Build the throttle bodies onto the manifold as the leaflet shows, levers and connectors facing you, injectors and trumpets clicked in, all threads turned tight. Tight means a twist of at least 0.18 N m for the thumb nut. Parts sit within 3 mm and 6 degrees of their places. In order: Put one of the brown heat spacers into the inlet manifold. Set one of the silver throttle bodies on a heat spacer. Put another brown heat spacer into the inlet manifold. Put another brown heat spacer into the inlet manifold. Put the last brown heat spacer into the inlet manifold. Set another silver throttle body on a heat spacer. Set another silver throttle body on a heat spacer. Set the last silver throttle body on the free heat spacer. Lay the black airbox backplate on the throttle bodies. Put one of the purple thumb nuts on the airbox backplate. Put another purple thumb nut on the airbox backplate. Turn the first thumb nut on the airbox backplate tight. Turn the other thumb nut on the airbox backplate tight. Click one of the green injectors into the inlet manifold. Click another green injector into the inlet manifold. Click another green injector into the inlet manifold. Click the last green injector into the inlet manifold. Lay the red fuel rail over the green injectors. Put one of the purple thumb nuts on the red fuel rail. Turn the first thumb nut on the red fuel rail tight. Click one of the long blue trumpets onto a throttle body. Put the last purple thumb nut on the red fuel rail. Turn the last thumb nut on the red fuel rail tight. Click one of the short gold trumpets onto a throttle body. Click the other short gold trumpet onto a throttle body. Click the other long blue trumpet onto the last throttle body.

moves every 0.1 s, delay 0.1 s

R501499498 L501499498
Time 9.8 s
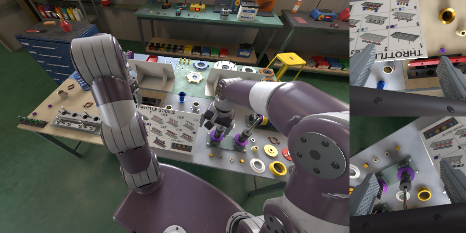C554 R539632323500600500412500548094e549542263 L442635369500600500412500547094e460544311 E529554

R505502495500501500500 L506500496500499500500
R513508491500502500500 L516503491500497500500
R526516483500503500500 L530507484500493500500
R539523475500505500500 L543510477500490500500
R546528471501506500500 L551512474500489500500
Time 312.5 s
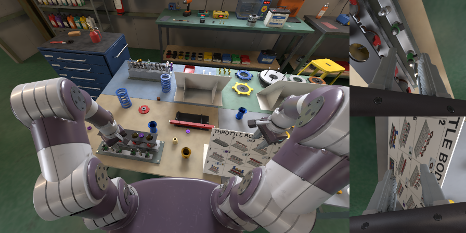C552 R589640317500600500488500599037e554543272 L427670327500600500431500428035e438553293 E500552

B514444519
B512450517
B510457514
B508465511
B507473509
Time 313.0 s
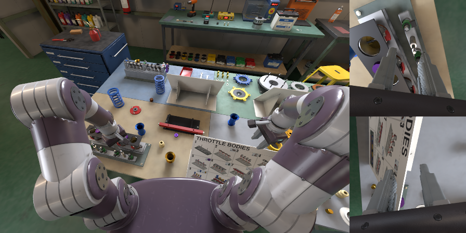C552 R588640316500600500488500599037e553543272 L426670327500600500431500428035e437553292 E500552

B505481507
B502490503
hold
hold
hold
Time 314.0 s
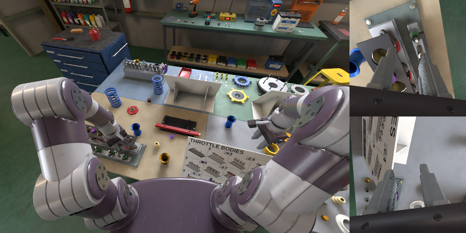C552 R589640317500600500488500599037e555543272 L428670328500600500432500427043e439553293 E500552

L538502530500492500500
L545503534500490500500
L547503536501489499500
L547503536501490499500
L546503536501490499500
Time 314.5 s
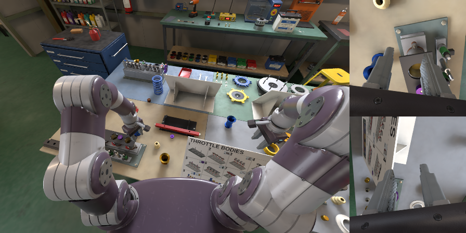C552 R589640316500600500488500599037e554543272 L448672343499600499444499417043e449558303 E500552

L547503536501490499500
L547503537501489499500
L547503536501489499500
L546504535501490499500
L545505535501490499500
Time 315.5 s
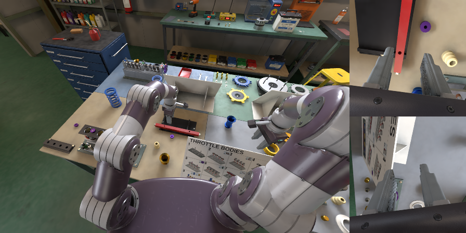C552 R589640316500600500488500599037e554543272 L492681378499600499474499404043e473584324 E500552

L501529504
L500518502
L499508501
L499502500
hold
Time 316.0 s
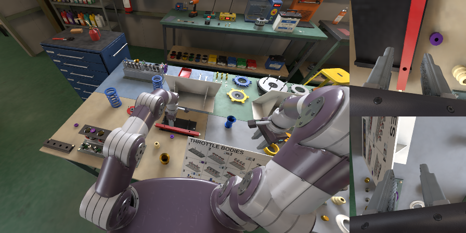C552 R589640316500600500488500599037e554542272 L494694380500600499474499403043e475595328 E500552

hold
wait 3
L499498499
hold
hold
hold
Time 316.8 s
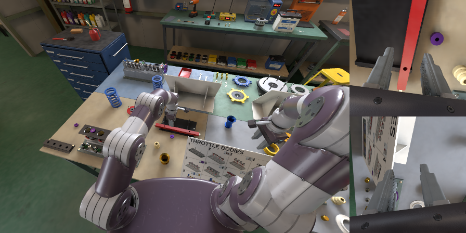C552 R589640316500600500488500599037e554543272 L494693380500600500474500403043e474595328 E500552

L496505499
L493511499
L490519498500499500500
L489525498
L491526498
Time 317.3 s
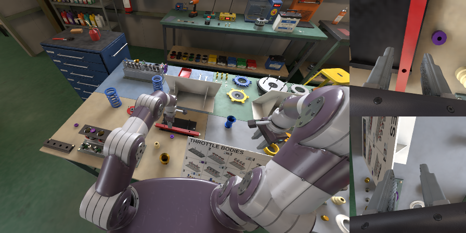C552 R589640316500600500488500599037e554543272 L491700380500600499475499403043e473597329 E500552

L495522499501500499500
L498519499
L500517499
L500510499
L500503500
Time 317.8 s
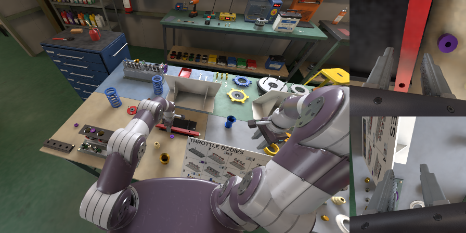C552 R589640316500600500488500599037e554543272 L489711380500600500475500403043e473606331 E500552

hold
hold
L499499499500500500460
L499499499500500500460
L499499499500500500466
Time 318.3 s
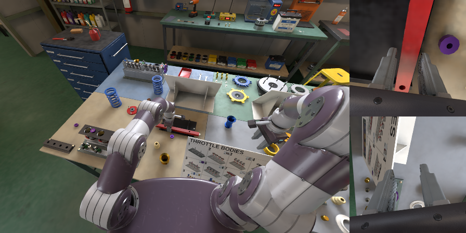C552 R589640316500600500488500599037e554543272 L489711380500600500475500403022e473607331 E500552

hold
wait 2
L498488495
L497476491
L496460486
L494448481
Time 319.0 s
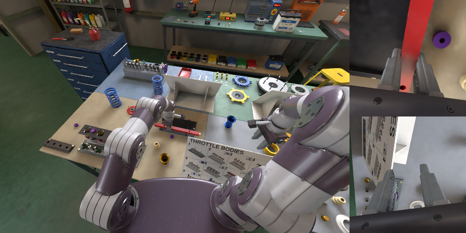C552 R589640316500600500488500599037e554542271 L489705377500600500475500403022e472602330 E500552

L493439479
L492438478
L492440478
L492441478
L493440478
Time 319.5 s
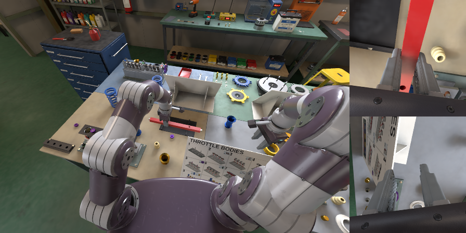C552 R589640316500600500488500599037e554543272 L485675367500600501475501403022e469575318 E500552

L492440478
L486446479
L479455480
L467468481
L455479483
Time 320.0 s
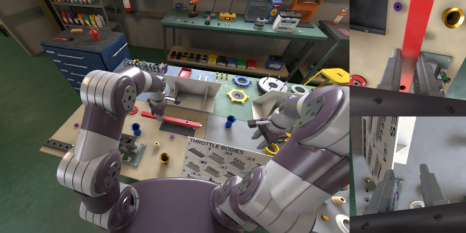C552 R589640316500600500488500599037e554543272 L478649357500600501475501403022e462555302 E500552

L446489484
L441495484
L439498484
L438498484
L438498484
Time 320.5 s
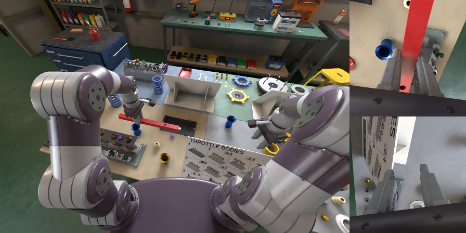C552 R589640317500600500488500599037e555543272 L449646349501600500475501403022e450549292 E500552

L439498484
L438498485
L438498485
L438498485
L439499484
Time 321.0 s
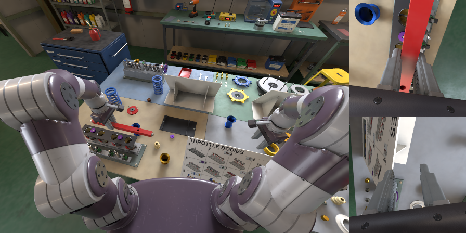C552 R589640317500600500488500599037e555543272 L417645342501600501475501403022e439548289 E500552

L439499484
L439499485
L444503486
L453510488
L467523493
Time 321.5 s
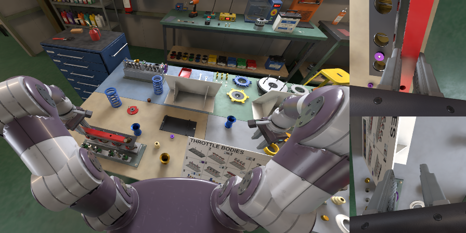C552 R589640317500600500488500599037e555543272 L387647334501600500475501403022e425551289 E500552

L480535497
L491543500
L496545501
L498546501
L498543501
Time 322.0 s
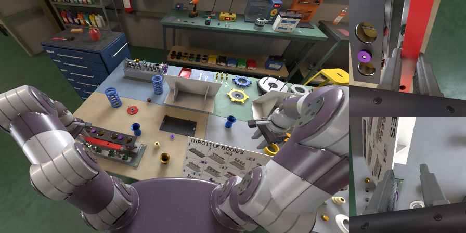C552 R589640316500600500488500599037e555543272 L378668334500600500475500403022e414562296 E500552

L500532501
L500519500
L501508499
L501501499
hold
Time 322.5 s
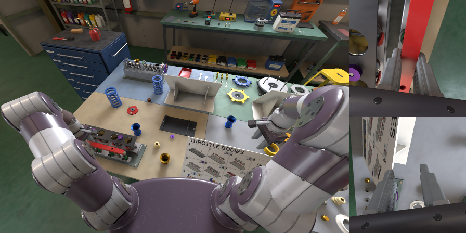C552 R589640316500600500488500599037e555543272 L378681335500600500475500403022e409571301 E500552

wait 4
L502498499
hold
hold
hold
L501503501499500499500
L500509502499500498500
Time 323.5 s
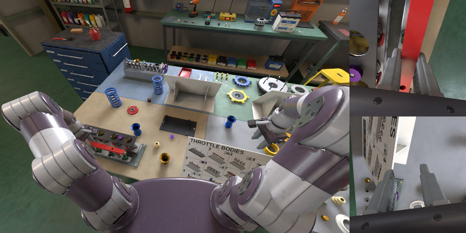C552 R589640316500600500488500599037e555543272 L378681335500600500475500403022e409571301 E500552

L500510502
L500508500
L501507499
L501509498
L501511499
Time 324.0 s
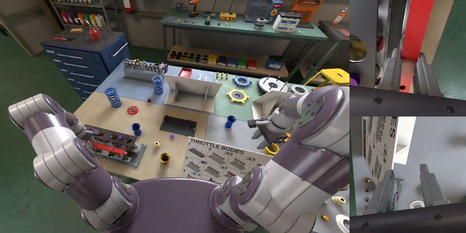C552 R589640316500600500488500599037e555543272 L378686336501600499475500403022e408575303 E500552

L501513499
L501514499
L501512499
L501506499
hold
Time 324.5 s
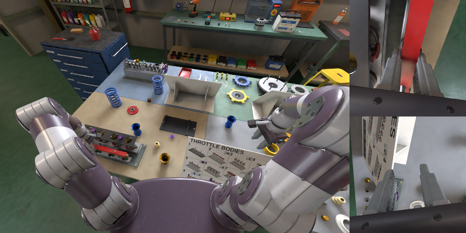C552 R589640316500600500488500599037e555543272 L378693336501600500475500403021e406580305 E500552

hold
hold
L501502498500499500514
hold
hold
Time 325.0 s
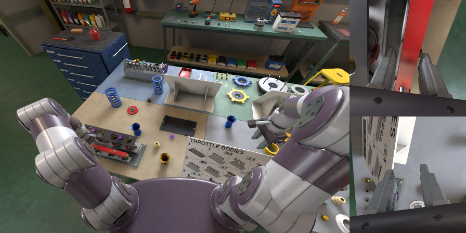C552 R589640317500600500488500599037e555543272 L378694336501600500476500403036e405581306 E500552

hold
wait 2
L501488500
L501476500
L504462500500501500500
L511456501500502500514
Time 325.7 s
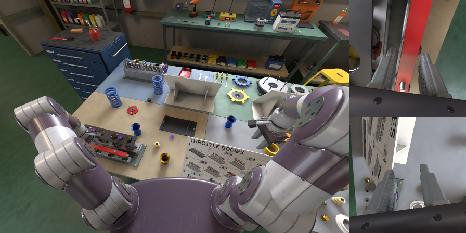C552 R589640316500600500488500599037e555543272 L378690336501600500476500403036e407577304 E500552

L526464505500505500500
L542479509499508500500
L553491512499511500500
L558497513500512499500
L561499513500512499500
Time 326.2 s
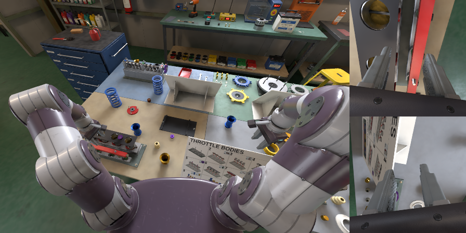C552 R589640317500600500488500599037e555543272 L397675340500600499463499407050e423564303 E500552

L562499513500512499500
L563500513500512499500
L563500514501512499500
L562500514501512499500
L560500513500512499500
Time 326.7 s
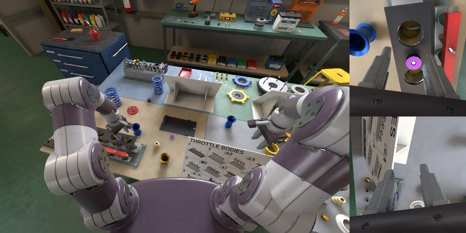C552 R589640317500600500488500599037e555543272 L426675347499600500446499416050e437562307 E500552

L561500514500512499500
L562500514500512499500
L563499514501512498500
L563500513500512498500
L562500514500512499500
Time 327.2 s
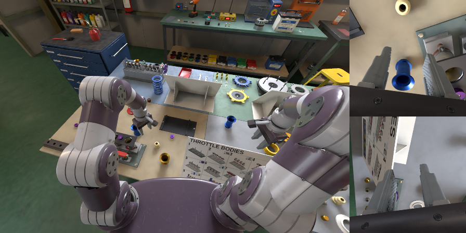C552 R589640316500600500488500599037e554543272 L458675354499600500429499429050e454564311 E500552

L560500514501512499500
L557503513501512499500
L553508511500511499500
L540518508500508499500
L525529505501505499500
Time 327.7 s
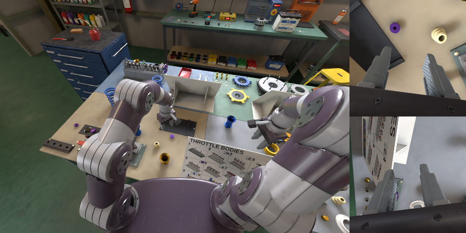C552 R589640316500600500488500599037e554543272 L488677361499600500416499446050e471571315 E500552

L512539503
L503542500
L499534499
L499521499
L499510499
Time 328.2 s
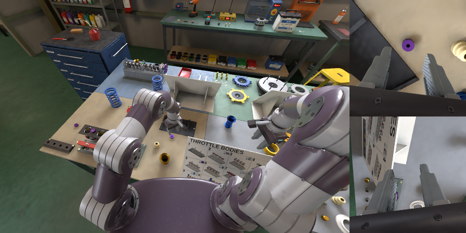C552 R589640316500600500488500599037e554543272 L495695363499600500414499449050e477585321 E500552

L500503499500500499500
hold
hold
hold
hold
L498499499
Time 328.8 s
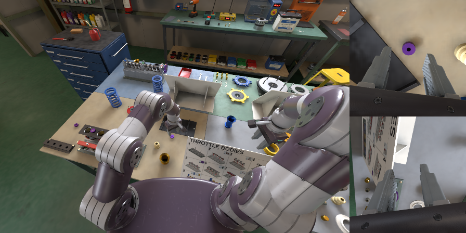C552 R589640316500600500488500599037e554543272 L495697363500600500414500449050e477587322 E500552

hold
hold
hold
L498504500500503500500
L496511501500506500500
L495519503501510500500
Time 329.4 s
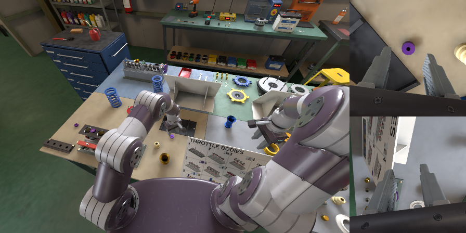C552 R589640316500600500488500599037e554543272 L495698363500600500413500451050e477588322 E500552

L494524505501513500500
L495526504500512500500
L496524502500508500500
L497520500
L499516500
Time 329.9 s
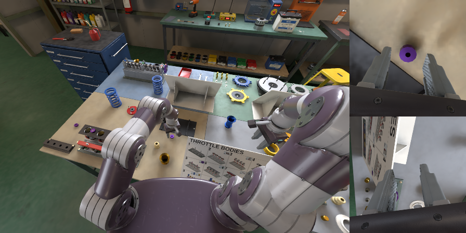C552 R589640316500600500488500599037e554543272 L493710365499600499405499467050e477598326 E500552

L499509499
L499503499
hold
hold
L500499499500500499460
L500499499500500499460
